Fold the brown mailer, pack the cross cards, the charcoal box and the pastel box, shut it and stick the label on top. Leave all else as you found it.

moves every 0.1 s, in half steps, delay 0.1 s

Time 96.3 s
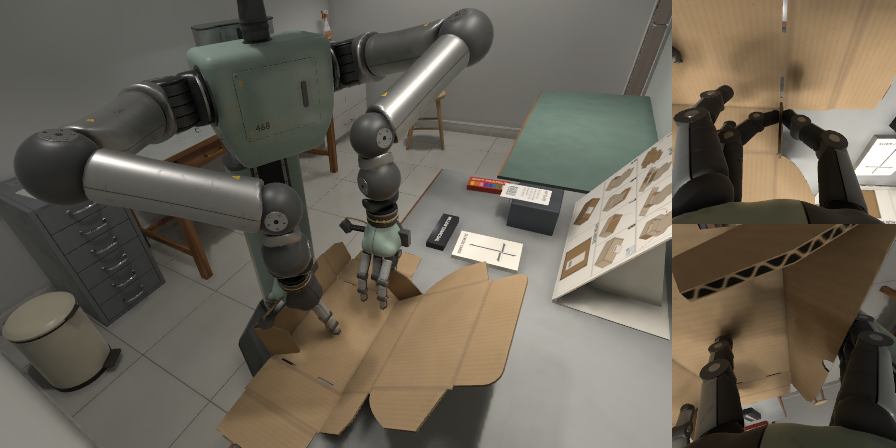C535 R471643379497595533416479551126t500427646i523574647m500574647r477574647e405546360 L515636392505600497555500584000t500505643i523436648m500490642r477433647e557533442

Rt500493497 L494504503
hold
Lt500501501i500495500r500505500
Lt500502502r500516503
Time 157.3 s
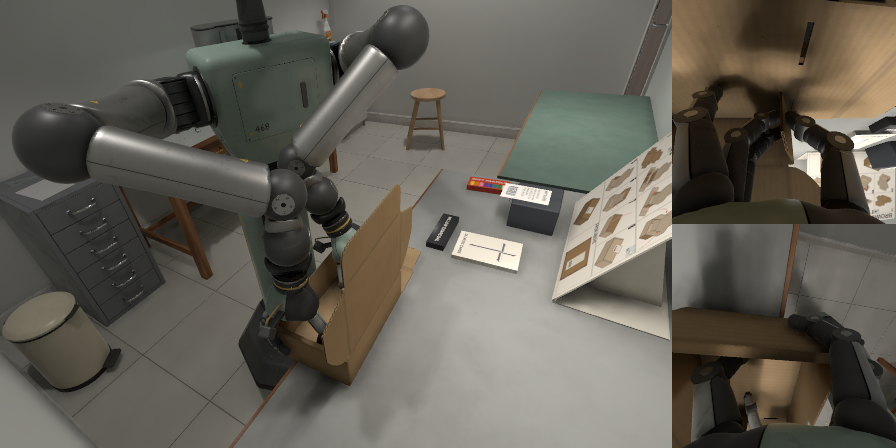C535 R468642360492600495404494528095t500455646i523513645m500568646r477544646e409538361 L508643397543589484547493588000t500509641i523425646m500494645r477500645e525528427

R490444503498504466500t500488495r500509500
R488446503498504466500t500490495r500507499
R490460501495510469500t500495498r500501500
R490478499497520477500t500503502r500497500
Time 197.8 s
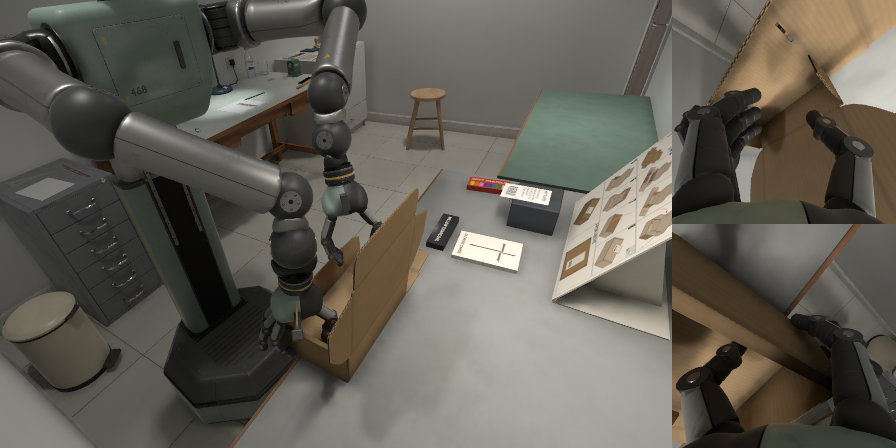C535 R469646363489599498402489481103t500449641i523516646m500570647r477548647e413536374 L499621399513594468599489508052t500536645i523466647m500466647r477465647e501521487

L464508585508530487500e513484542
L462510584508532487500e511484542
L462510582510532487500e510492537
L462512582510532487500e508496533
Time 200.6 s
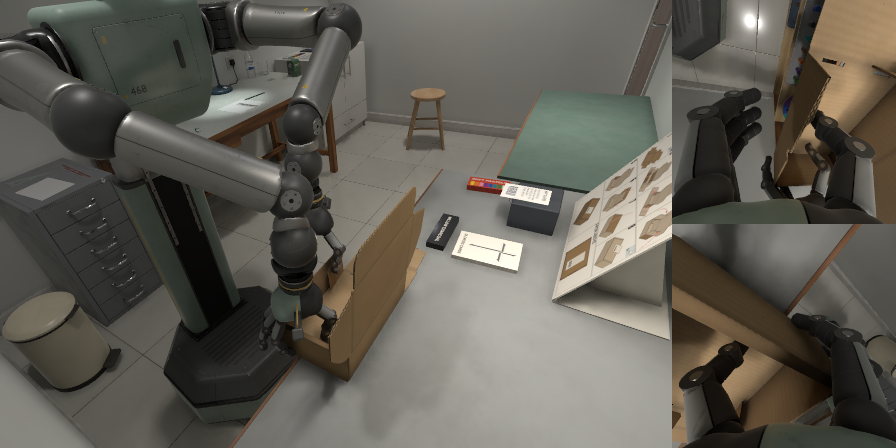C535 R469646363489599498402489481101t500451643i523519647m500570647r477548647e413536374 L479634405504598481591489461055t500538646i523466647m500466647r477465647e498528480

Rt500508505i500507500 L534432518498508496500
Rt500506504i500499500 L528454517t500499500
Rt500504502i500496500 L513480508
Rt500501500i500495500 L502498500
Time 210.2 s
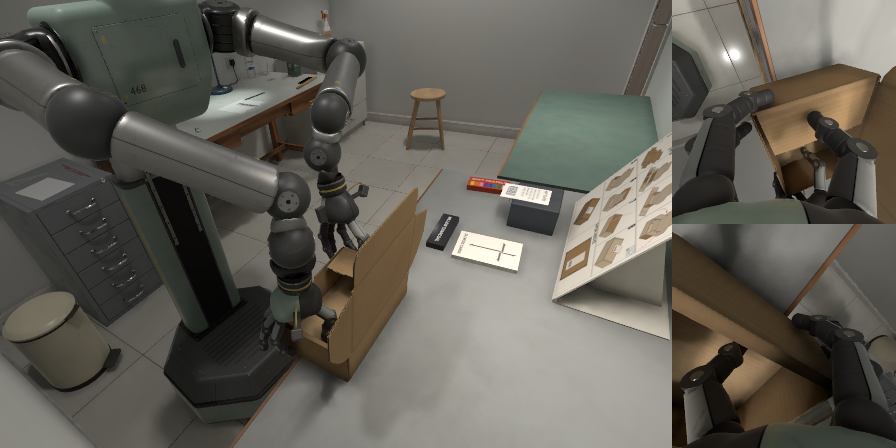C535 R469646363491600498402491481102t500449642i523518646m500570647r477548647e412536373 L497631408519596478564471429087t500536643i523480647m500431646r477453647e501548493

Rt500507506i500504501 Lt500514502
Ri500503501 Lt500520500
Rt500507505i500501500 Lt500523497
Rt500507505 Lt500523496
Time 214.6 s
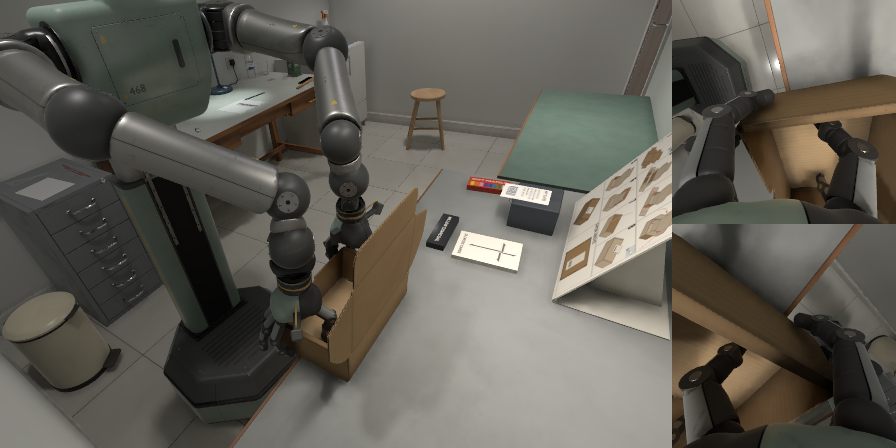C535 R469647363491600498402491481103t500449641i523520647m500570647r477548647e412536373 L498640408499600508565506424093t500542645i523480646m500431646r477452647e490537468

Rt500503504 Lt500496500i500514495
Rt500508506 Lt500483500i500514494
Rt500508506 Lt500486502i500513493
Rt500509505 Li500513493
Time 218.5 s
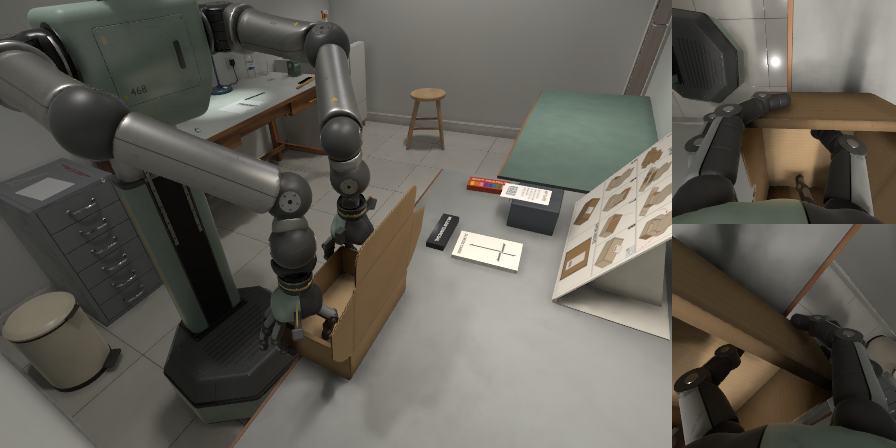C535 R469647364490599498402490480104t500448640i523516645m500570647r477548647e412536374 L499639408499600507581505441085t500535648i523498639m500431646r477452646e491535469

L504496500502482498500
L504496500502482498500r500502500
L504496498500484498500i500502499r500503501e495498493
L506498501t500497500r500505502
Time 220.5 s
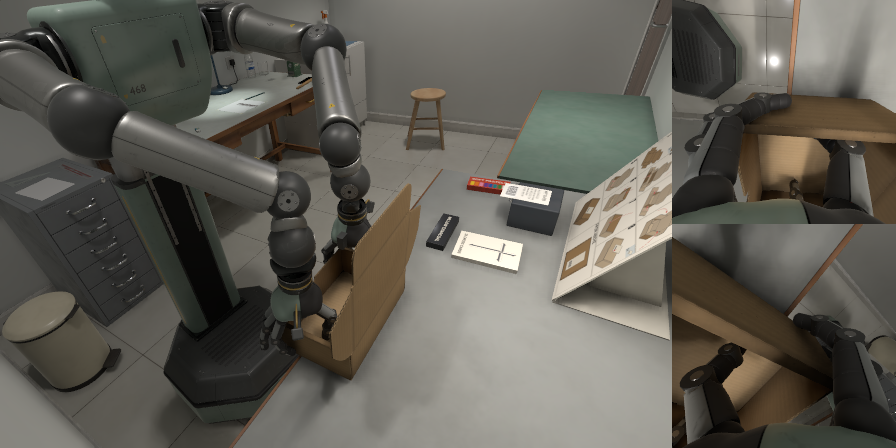C535 R469646364491600498402491481103t500448642i523519646m500570647r477548647e412537374 L499642408499600507584504447082t500531647i523498638m500431646r477450645e489536467

Rt500508503i500501500 L502528500
Rt500510505 L502526502500496500500r500505502
Rt500510505i500501501 L502524502500502500500r500508502
Rt500511505 L502516504500508498500r500508502
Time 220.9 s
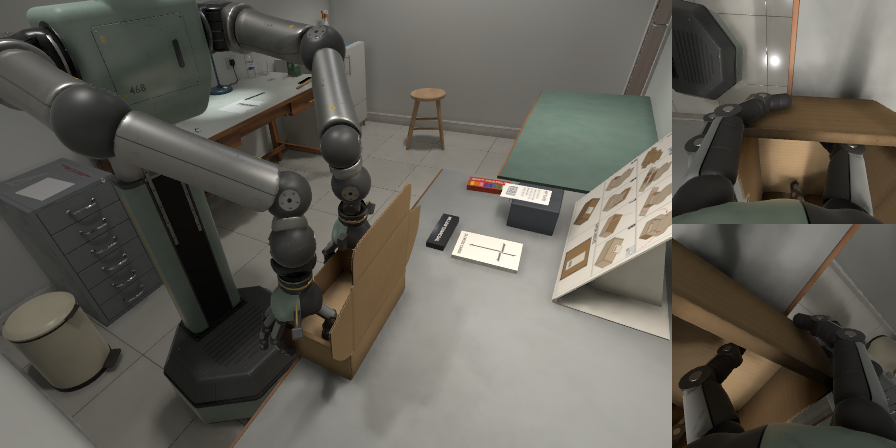C535 R469646364491600498402490481103t500449643i523519646m500570647r477548647e413537374 L499643408499600507583505445082t500531647i523499638m500431646r477450646e489537467

Rt500511504 L502502504500514498500r500510502
Rt500511504 L502492504500518498500t500497500i500503498r500511501
Rt500509504i500498499 L502488504500520498500t500494500i500506496
Rt500506502i500496498 L502490502500516498500
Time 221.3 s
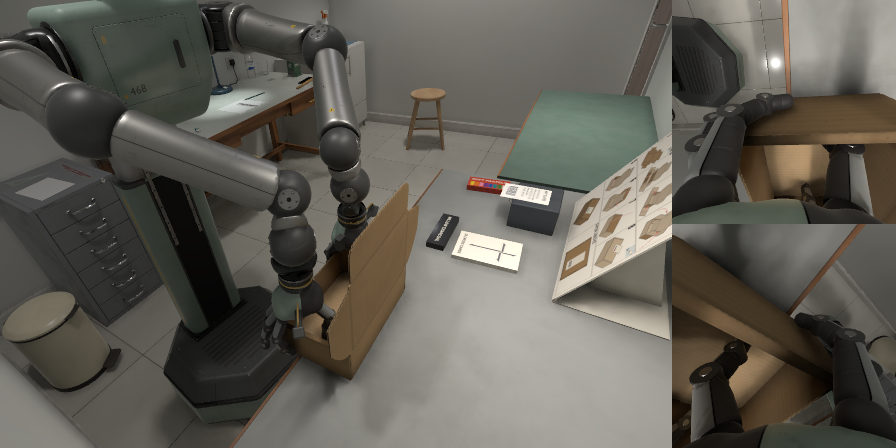C535 R470645364492600498402492481099t500452647i523521647m500570647r477548647e412536373 L499644408500600507576504435082t500531648i523501637m500431646r477454648e490536467

Rt500504500i500495498 L502494500500508500500
Rt500502497i500495497
Rt500501495i500495498
Rt500500494i500496499 Lt500501500i500499501r500498499
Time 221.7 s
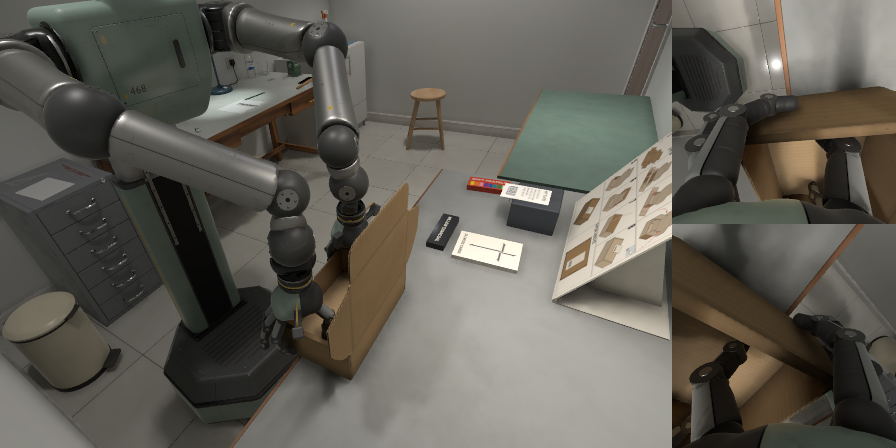C535 R469646364492600498402492481101t500450646i523518646m500570647r477548647e412536373 L499643409500600507572505431078t500527648i523505635m500431646r477456648e490535468

L502498500t500519499i500487507r500497500
Lt500524500r500496500
Lt500527499i500487506
Lt500522497i500486505r500500501
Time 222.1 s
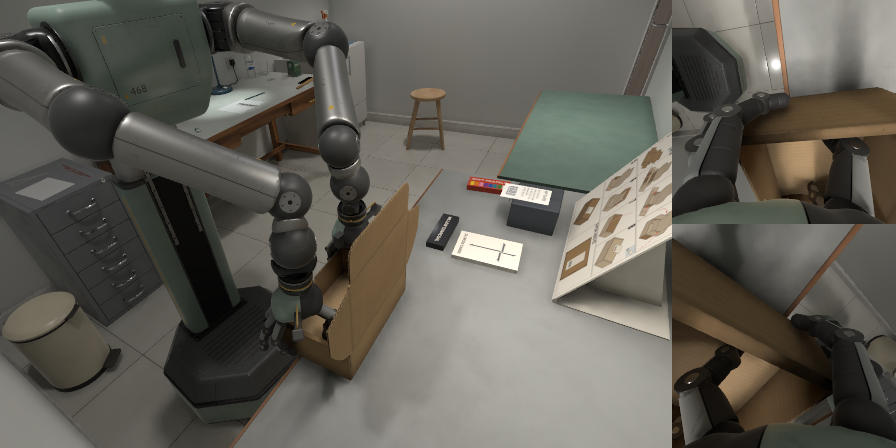C535 R469647364490599498402490481104t500448640i523517645m500570647r477548647e412536373 L499643409501600507572504431094t500543648i523495641m500431646r477452648e490535468

Rt500506506i500506502 Lt500510497i500486505r500501500
Ri500508503 Lt500500498i500490504r500501499
Rt500506506i500509503 Lt500495499i500496502
Rt500507505i500502501 Lt500494499
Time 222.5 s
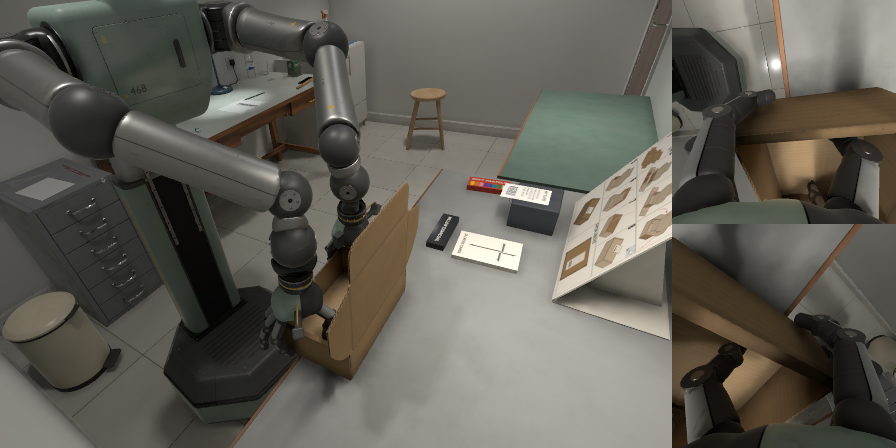C535 R469646364491600498402490481103t500449644i523522647m500570647r477548647e412536374 L499643409501600507572504431106t500555646i523481646m500431646r477453648e490535468

Rt500508505i500497499 Lr500499499
Rt500509504
Ri500497499
Rt500507500i500498499 Lt500499500
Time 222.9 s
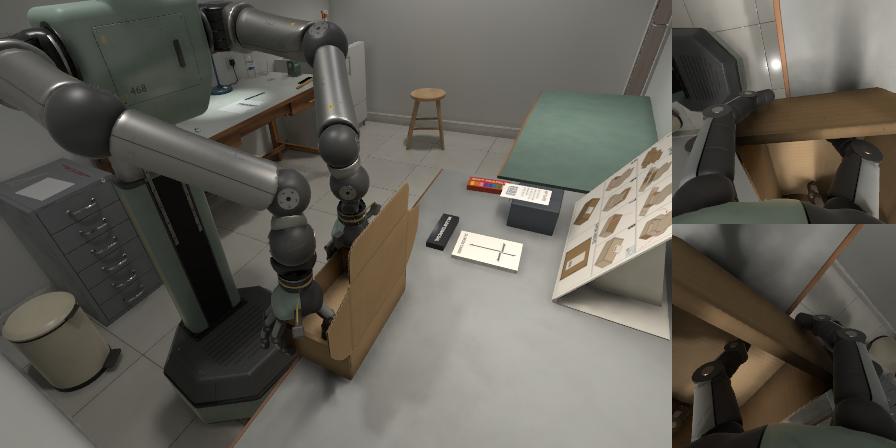C535 R470645364492600498402492481100t500452648i523521647m500570647r477548647e412536373 L499643409501600507572504431101t500550645i523481646m500431646r477453647e490535468

Rt500505497
Rt500501494i500497499 L498486500
Rt500498493i500496499 L498466500
Rt500499494 L496456504493500493500
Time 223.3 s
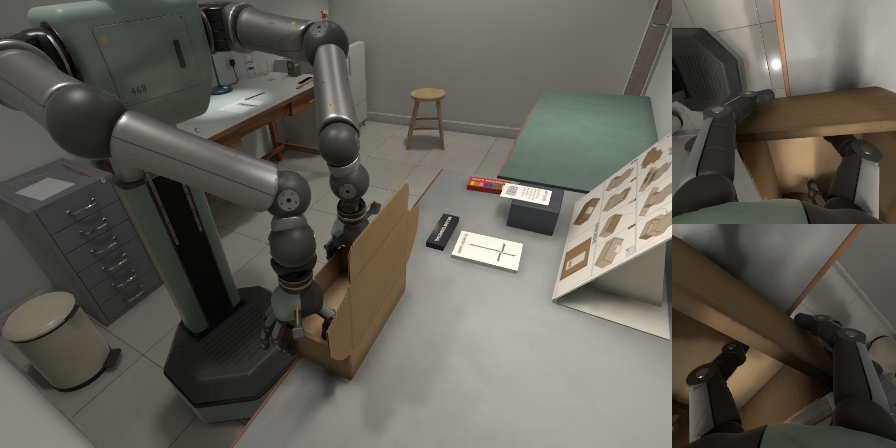C535 R470646364491600498402491481101t500450644i523520646m500570647r477548647e412536373 L499641409501600507572504431100t500550645i523481646m500431646r477452647e490534468

Rt500501498i500497500 L491458505481502486500
Rt500504503i500499500 L489460507474504483500
Rt500509505i500501501 L489460509472504481500
Rt500509505i500503501 L489468509476496483500
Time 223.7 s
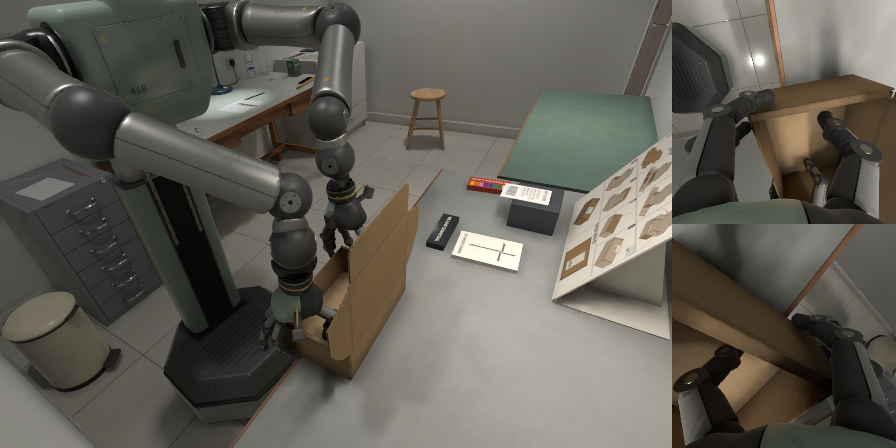C535 R469646364490599498402490481103t500448641i523518646m500570647r477548647e412536374 L498631409513599490570484431100t500549645i523481646m500431646r477452647e499526482

Rt500510505i500505501 L493482507481486486500
Rt500510505e516518522 L495498509489476489500e505500509
Rt500511505i500502500 L497506512493470491500e499502494
Rt500510504i500499499 L499506508495476493500e500508496
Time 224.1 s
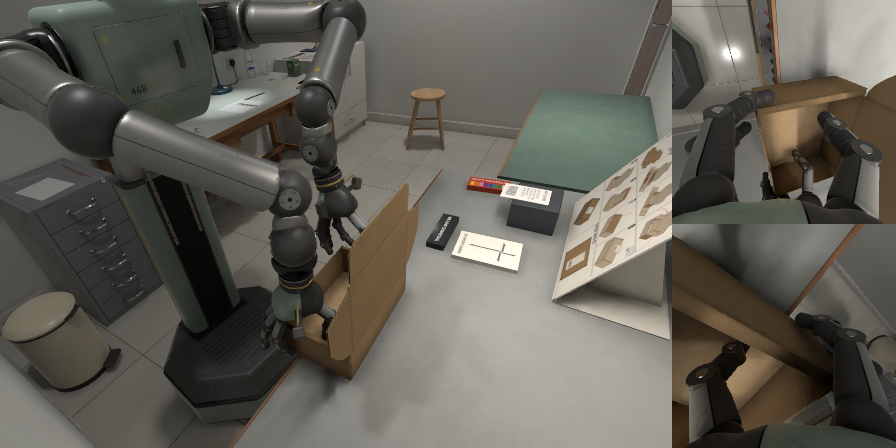C535 R470646364491600498402491481100t500451645i523522647m500570647r477548647e412536373 L497629411523596483576471442100t500549645i523481646m500431646r477452647e501525486

Rt500508503i500498499
Rt500505500
Rt500503498i500497500
Rt500501495i500496499 L498500500
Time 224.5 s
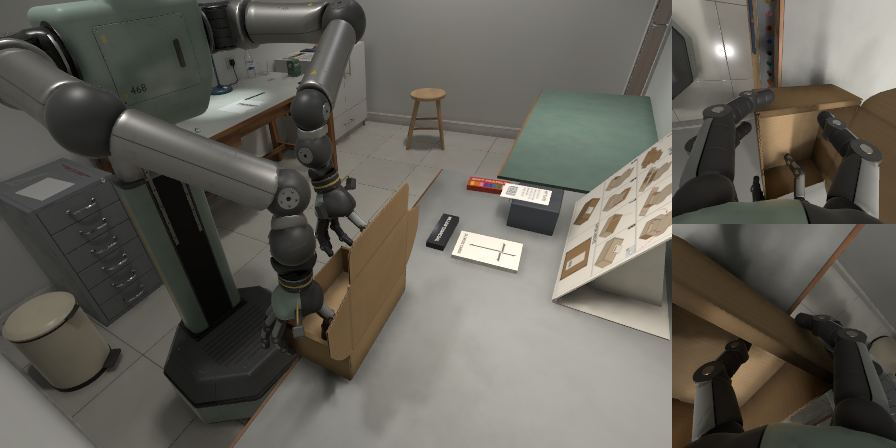C535 R470645364492600498402492481100t500452647i523521647m500570647r477548647e412536373 L497629412526595483580469449100t500549645i523481646m500431646r477452647e501526485

Rt500500494i500495499 L498506500502498500500
Rt500500494i500495499 L498514502500496500500
Rt500501498 L498522502500496500500
Rt500504502i500499500 L500526502
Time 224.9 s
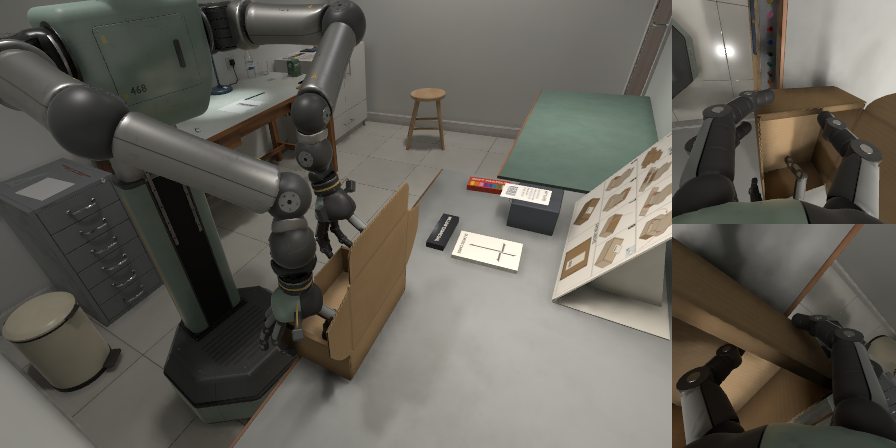C535 R469647364490600498402490481103t500448640i523517646m500570647r477548647e412536373 L497632412526595484581469450100t500549645i523481646m500431646r477452647e501527485

Rt500510505i500502501 L500524500
Rt500510505i500505501 L500530500t500499501
L500530500t500497502
Rt500505504i500501500 L502528500t500495502
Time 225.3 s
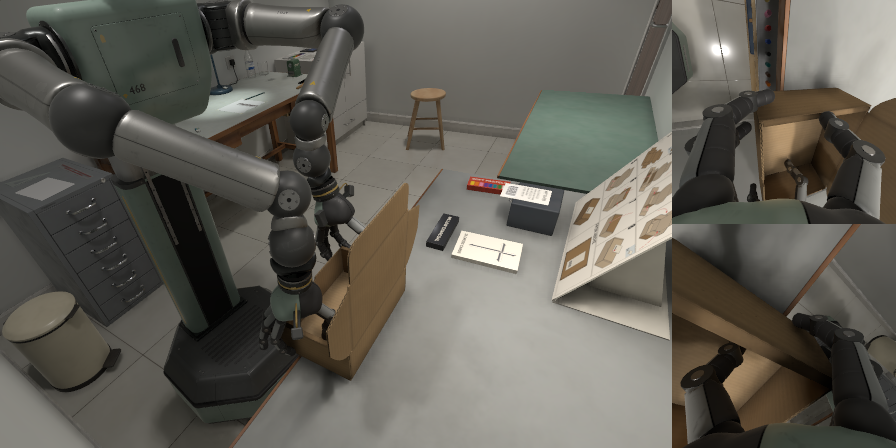C535 R469646364491600498402490481103t500448644i523519647m500570647r477548647e413536374 L497634412529594482580466451102t500552644i523481646m500431646r477452647e500530484

Rt500507504 Lt500492503
Rt500509504 Lt500489503
Rt500511503 Lt500487503
Rt500512501 Lt500485503
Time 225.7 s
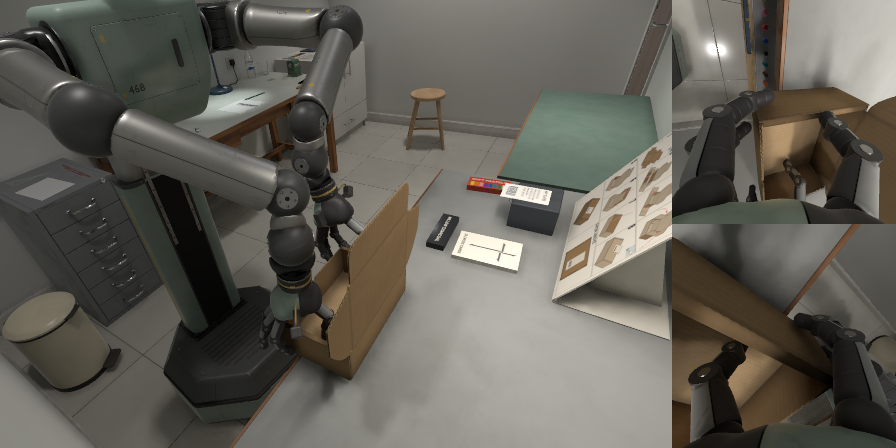C535 R469645364491600498402491481102t500449647i523520647m500570647r477548647e413536374 L497634412531593481580464452101t500551645i523481646m500431646r477452647e500530484

Rt500512499
Rt500511497 Lt500487501
Rt500508496 Lt500489500
Rt500508495 Lt500491499
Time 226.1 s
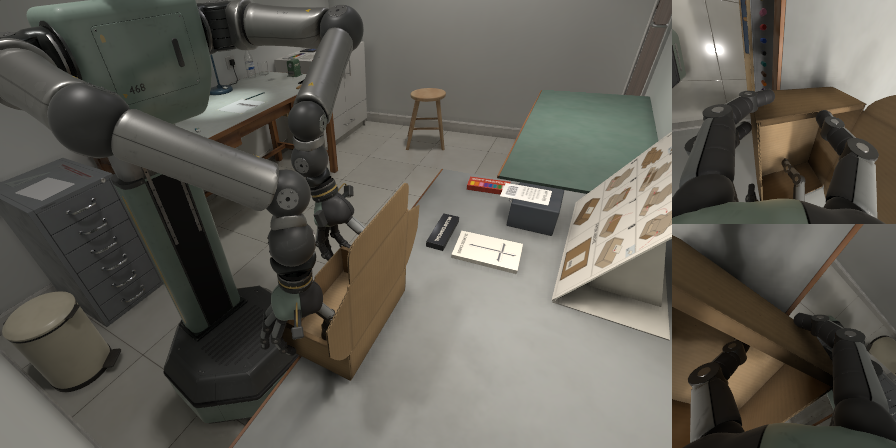C535 R470646364492600498402491481101t500451645i523520647m500570647r477548647e413536374 L498633411531593480580463452099t500548646i523481646m500431646r477452647e500530484

Rt500508496i500499499 L495520506t500493498
Rt500508499 L495504507t500495499
R486500500t500508503 L493488507t500495499
R486480502t500511505i500499500 L491474505t500496500
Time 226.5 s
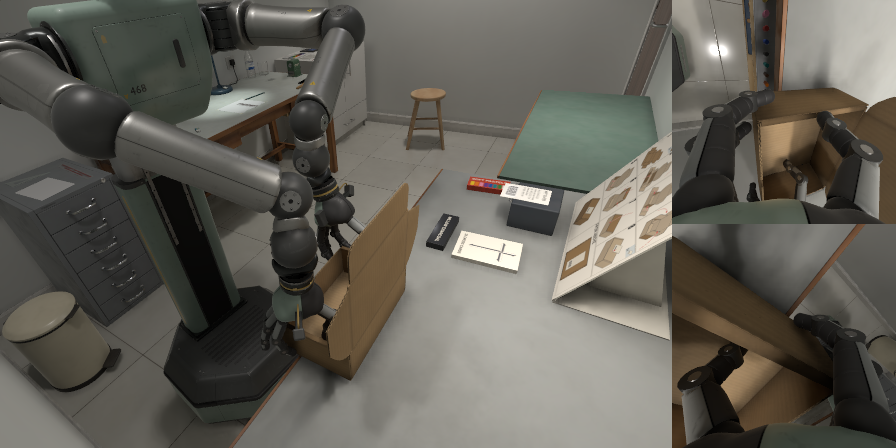C535 R469646364490600498402490481100t500451641i523520646m500570647r477548647e413537374 L498633412529594482580466451099t500548644i523481646m500431646r477452647e500530484

R487462507497504506500 L492472503t500499501
R493446511496512500500t500501504i500500501 L496482504t500502501
R493446511495520493500t500494501 Lt500503501
R493450507495526487500t500492499 L498498502t500503500
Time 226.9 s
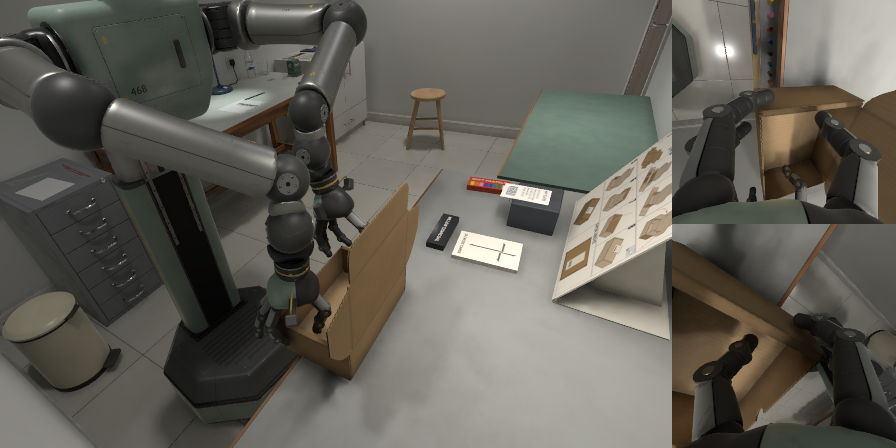C535 R468638365490599497401489487093t500459646i523519647m500570647r477548647e411531371 L496629412527595484581469450098t500547645i523481646m500431646r477452647e501527485

R493454505496532483500
R496456504496532483500t500496499
R496464502494532483500i500500499
R494478497490532485500
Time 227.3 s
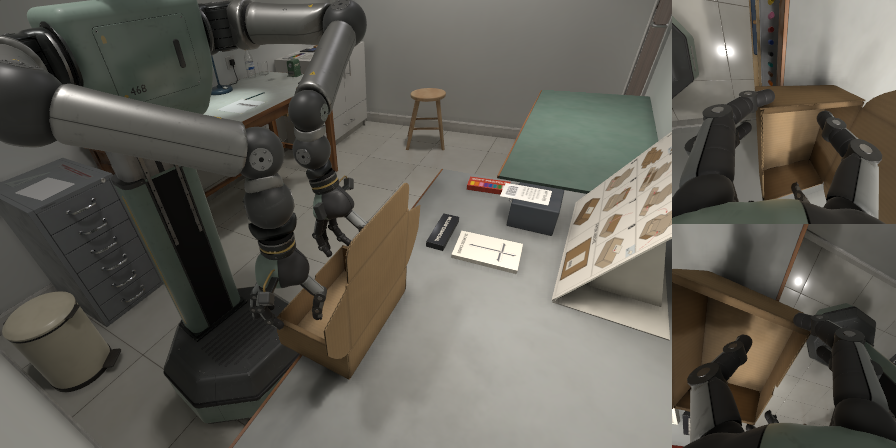C535 R467629366501600494401501510100t500452645i523520647m500570647r477548647e402525362 L496629412526595484581469450100t500549645i523481646m500431646r477452647e501527485

R493492493487532486500
R493500489487532488500
R493502487487532488500
R493504487487532488500
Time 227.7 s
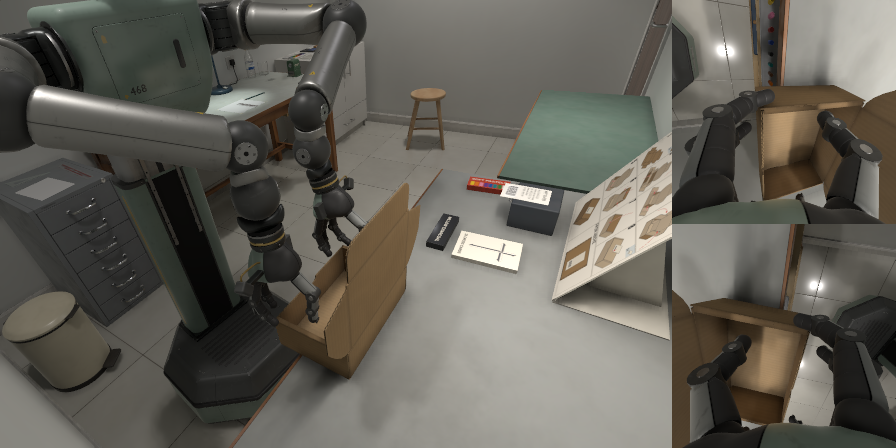C535 R466627363508598484407513533100t500451645i523520646m500570647r477548647e397525358 L496629412526595484581469450100t500549645i523481646m500431646r477452647e501527485

R493504491489524491500
hold
hold
R498500500500500500500
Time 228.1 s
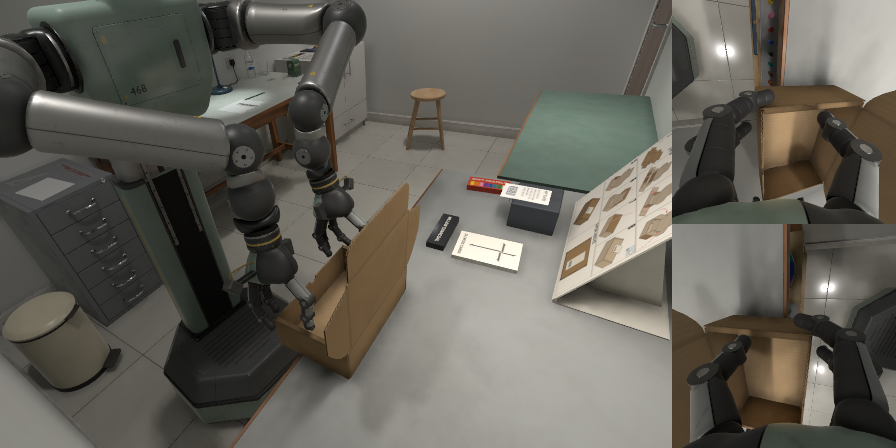C535 R466628362510597477413520545100t500451645i523520646m500570647r477548647e395526358 L496629412526595484581469450100t500549645i523481646m500431646r477452647e501527485

hold
hold
R496498502
hold
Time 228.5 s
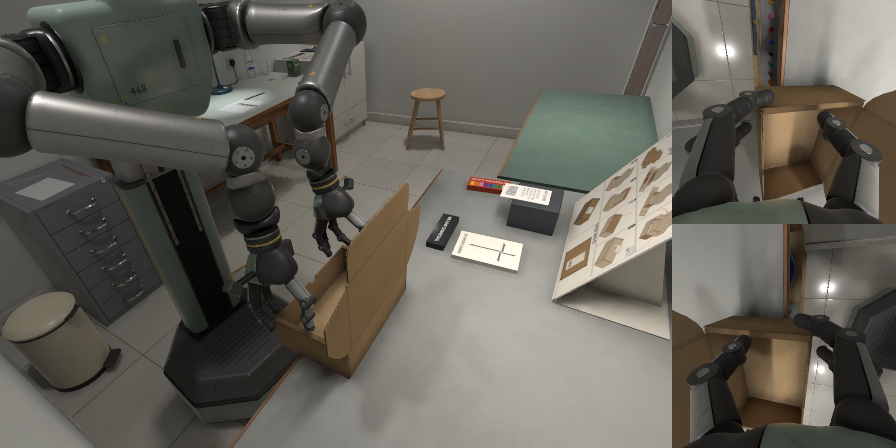C535 R465628361510597477413520545100t500451645i523520646m500570647r477548647e395526357 L496629412526595484581469450100t500549645i523481646m500431646r477452647e501527485

hold
R500500500
R500510502 L500508502
R500520504 L500518502
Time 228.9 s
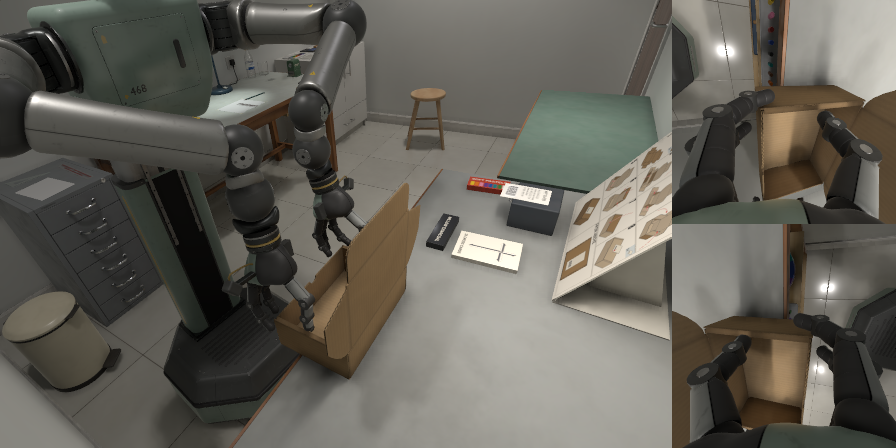C535 R465628361510597477413520545100t500451645i523520646m500570647r477548647e395526357 L496630412526595484581469450100t500549645i523481646m500431646r477452647e501527485

R500524504 L500520502
R500526502 L500518502
R498526502 L500512502
R496532500t500499500 L500512502
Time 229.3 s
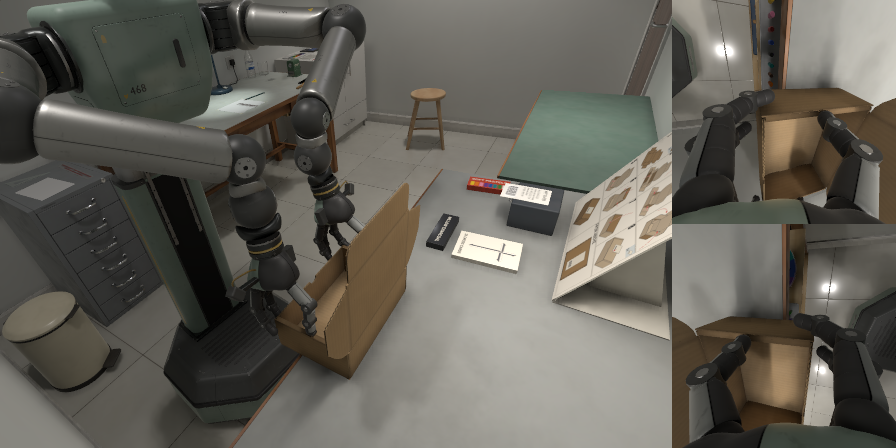C535 R466632362512596476413522545101t500451645i523520646m500570647r477548647e396529358 L497633413527595483581468451101t500550645i523481646m500431646r477452647e501529485

R498532498 Lt500498501
Rt500502501 Lt500495501
R498526498t500504502 Lt500493502
R498526498t500505503 Lt500491502
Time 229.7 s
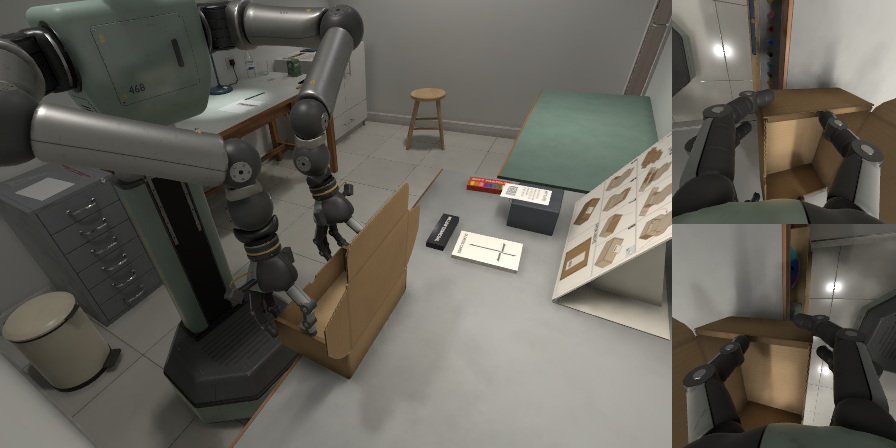C535 R466633362515595474414525544102t500450644i523520646m500570647r477548647e395530358 L496633413528595483581467451101t500551645i523481646m500431646r477452647e501530485

Rt500506504 Lt500491502
Rt500506504 Lt500491501
R496526498 L500510502t500492500
R496514500505500509500t500504502 L498500502t500493499
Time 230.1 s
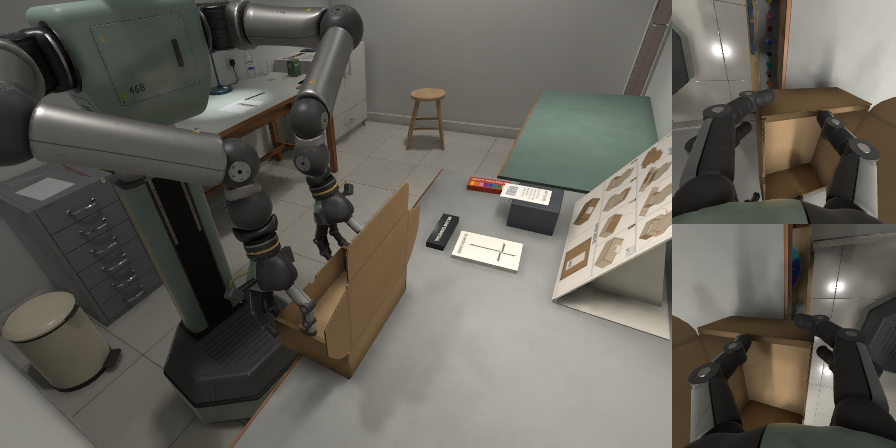C535 R466632362516595474414526544100t500451646i523520646m500570647r477548647e395530357 L497633412528594482581467451100t500549646i523481646m500431646r477452647e501530485

R494502499502498504500t500502501 L494490501t500495499
R494486499500498502500t500500499 L492480501t500497498e500482498
R496474500498498498500t500498497 L494474501t500501499e500480498
R515476494t500496495 L511480491t500504500e499488494
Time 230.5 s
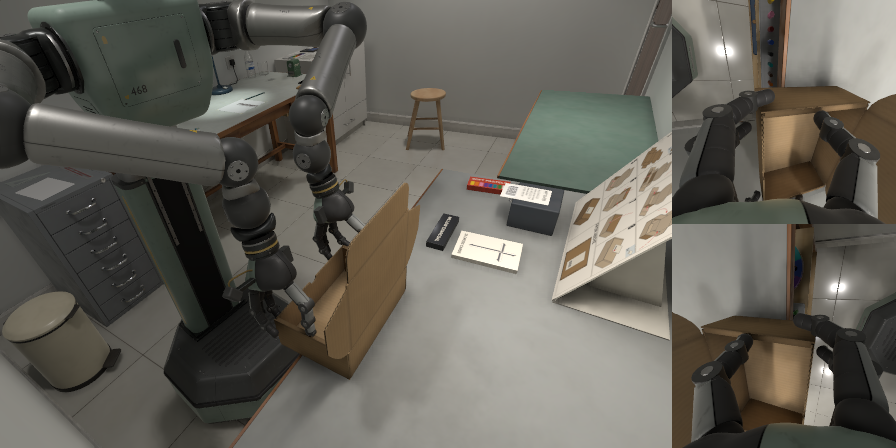C535 R466631361517595473414528543099t500453647i523520646m500570647r477548647e393529356 L496631412527595484581469450096t500545645i523481646m500431646r477452647e501528485

R532488482t500498498e524496515 L532490482
R545496475t500499500e534498522 L545498473
R550498471r500499500 L550500471
R545500473r500498500 L547500473r500501500
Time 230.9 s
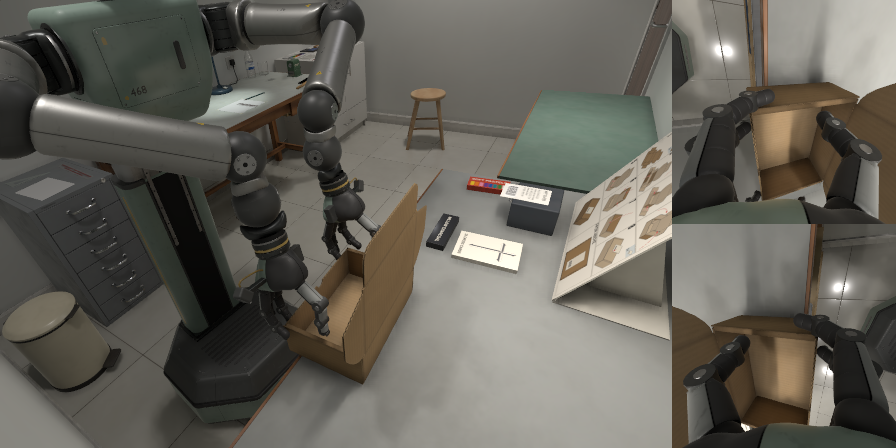C535 R473629357518595473414528543102t500450644i523520646m500570647r477548647e396527358 L503629407526595484581469450099t500548645i523481646m500431646r477452647e500526483

R541500476r500499500 L541498476
R524498487 L524498487
R502494498 L504494498
R485474508 L485474508
